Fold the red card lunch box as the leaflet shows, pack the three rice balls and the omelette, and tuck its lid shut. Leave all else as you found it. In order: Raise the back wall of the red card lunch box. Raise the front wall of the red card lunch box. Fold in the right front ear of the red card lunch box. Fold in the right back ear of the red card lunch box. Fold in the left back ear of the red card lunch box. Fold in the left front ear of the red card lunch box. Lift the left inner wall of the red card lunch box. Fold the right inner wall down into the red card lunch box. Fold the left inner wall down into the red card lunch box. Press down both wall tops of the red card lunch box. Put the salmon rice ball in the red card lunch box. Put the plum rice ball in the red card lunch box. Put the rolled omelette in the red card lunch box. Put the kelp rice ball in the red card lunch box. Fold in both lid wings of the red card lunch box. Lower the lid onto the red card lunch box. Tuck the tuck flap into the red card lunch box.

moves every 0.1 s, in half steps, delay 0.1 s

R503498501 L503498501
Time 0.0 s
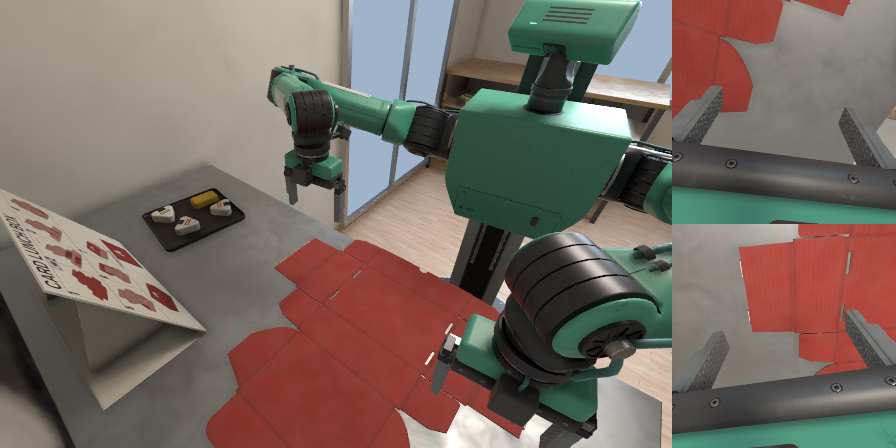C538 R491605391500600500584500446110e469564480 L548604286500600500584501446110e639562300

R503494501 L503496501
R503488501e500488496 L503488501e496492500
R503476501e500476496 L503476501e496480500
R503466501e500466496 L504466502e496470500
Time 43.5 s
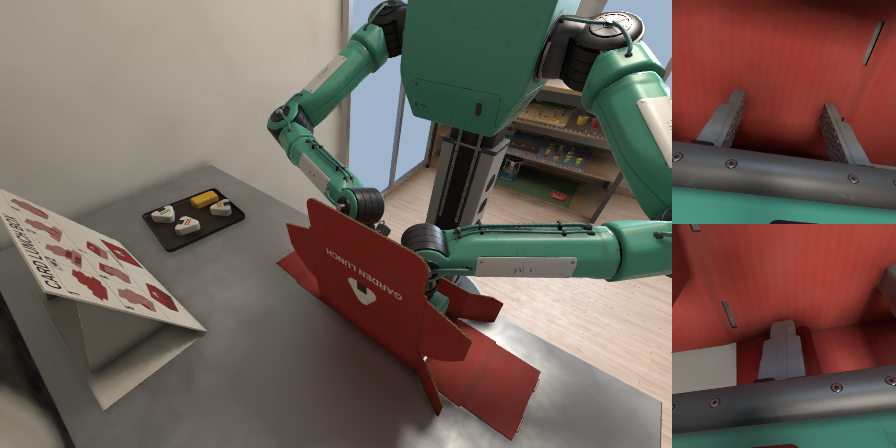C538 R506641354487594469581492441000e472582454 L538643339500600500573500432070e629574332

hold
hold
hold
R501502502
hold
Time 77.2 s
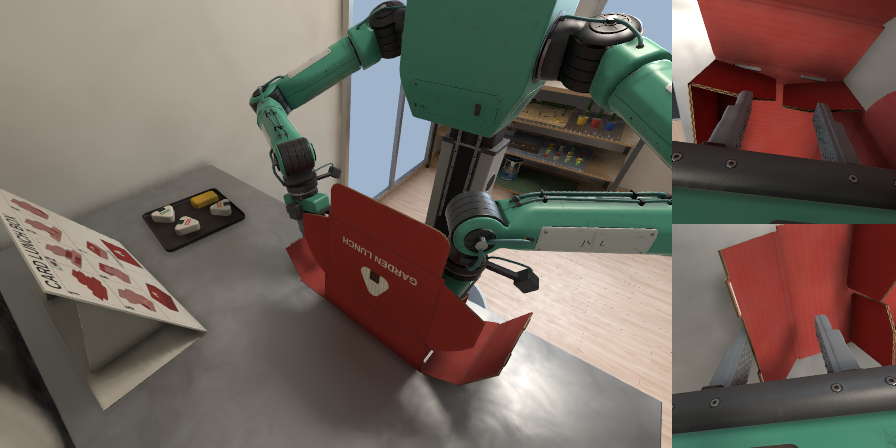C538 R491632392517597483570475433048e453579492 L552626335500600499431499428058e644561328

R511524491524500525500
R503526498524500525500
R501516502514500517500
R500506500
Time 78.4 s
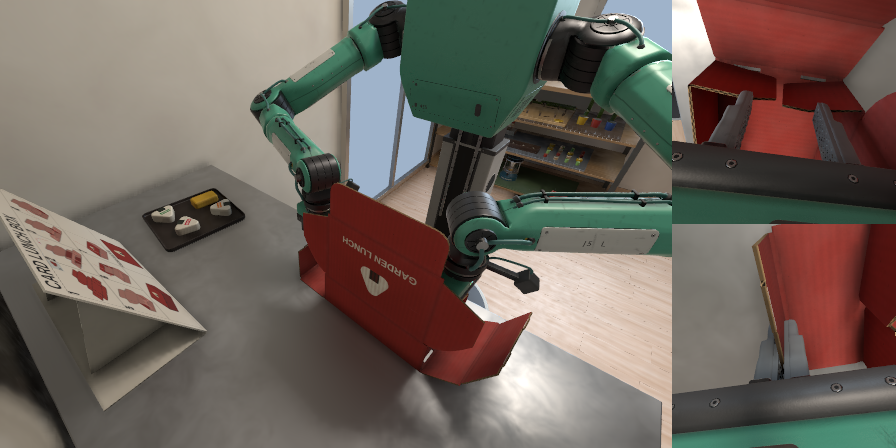C538 R493635390500600499573499431002e457578476 L552626335500600499431499428058e644561328

R513446490 L504510502502500499497
R519448485e501476469
R526452478500500500500
R532456472
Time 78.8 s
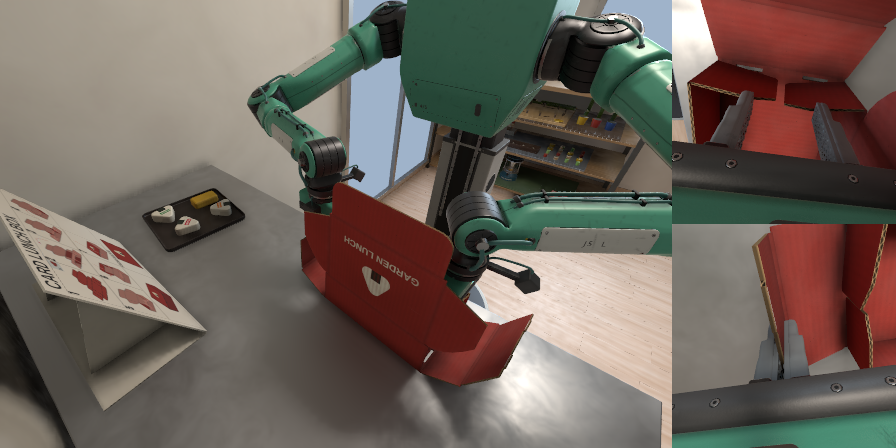C538 R497624387499600500572501431002e457573470 L552625335500600500431500428054e644561328

R537464467
R538470466
R541478463
R540486465
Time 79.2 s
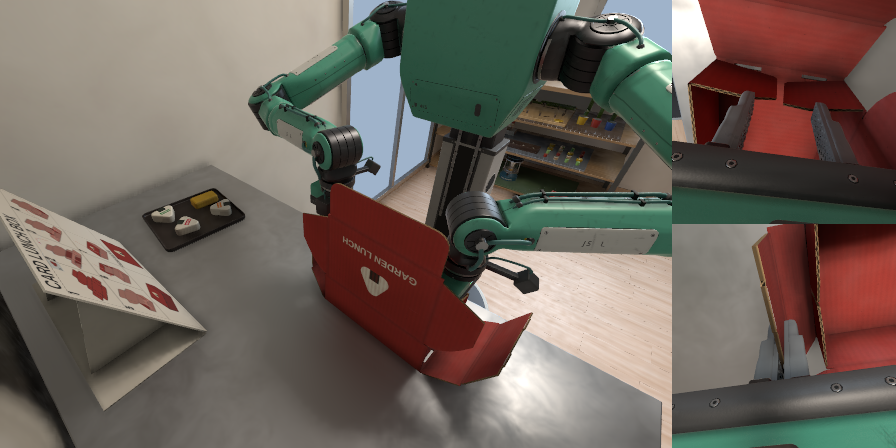C538 R503618381499600500572501431002e460571463 L552626335500600500431500428054e644561328

R526494478 L504510500501500497503
R511498491 L505510501501500497503
hold
hold
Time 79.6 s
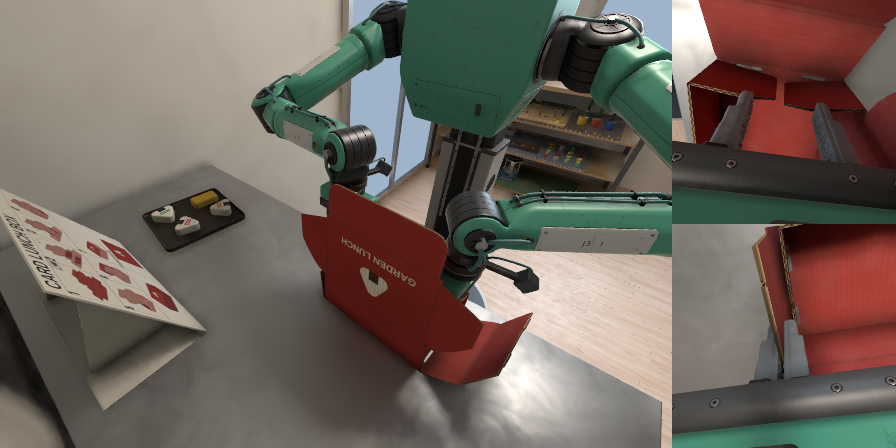C538 R507617377499600500572501431002e463571457 L552625335500600500431500428056e644561328

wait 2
R498496504499500498516
R493490508499500498531
R488484511 L503512501500498500500
R486480515498500501517
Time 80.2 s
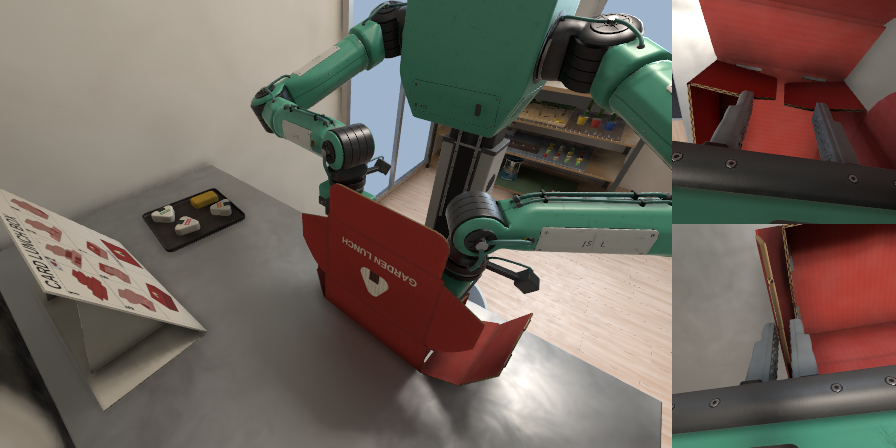C538 R506616378500600500573500431033e462570459 L552625335500600500431500428056e644561328

R478470522496500505500
R470460529494500506500
R464450534491500508500e466470538
R457450541490500510486
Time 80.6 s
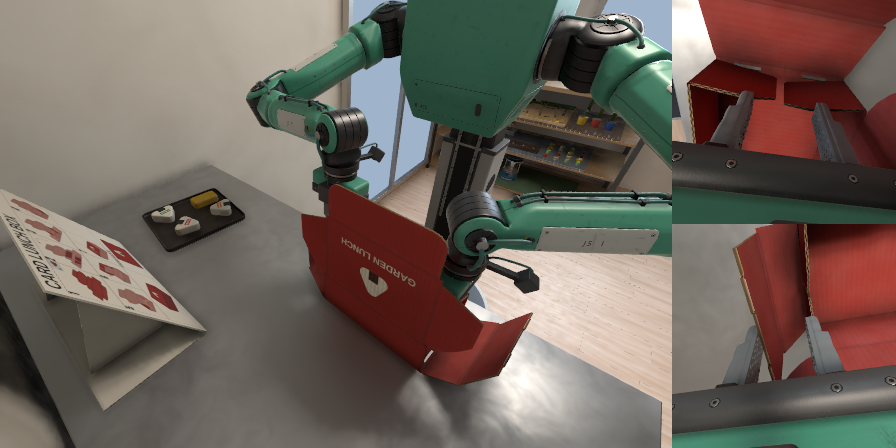C538 R502610382497600497573500431040e458568463 L552625335499600500431499428056e644561328

R443468554490500510500
R434496561491500508485
R430520566
R436538560503500498500
